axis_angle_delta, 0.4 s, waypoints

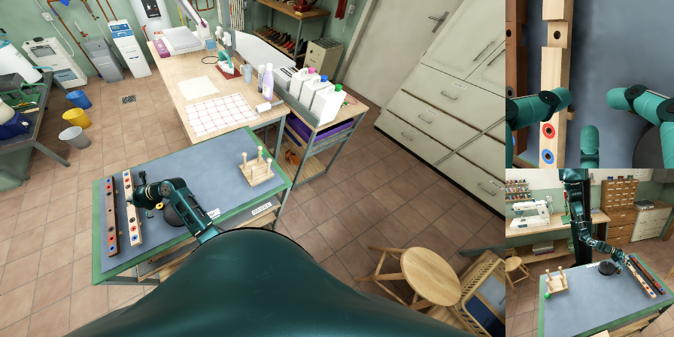R 399 427 77, 4 50 -87, -4 -86 -50, 37, tips 0 -28 151, 23 13 151, -23 13 151. Base. Camera 102 -3 744, 57 -3 -82, -5 -100 0

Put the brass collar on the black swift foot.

position: 1.6 -2.2 0.0; rotation: -0.88 -0.05 -0.47 27.4; gripper: 4.3; thumb: 0.0 -0.2 0.1; index: 0.3 0.2 0.1; middle: -0.3 0.2 0.1
base: 0.0 0.0 0.0
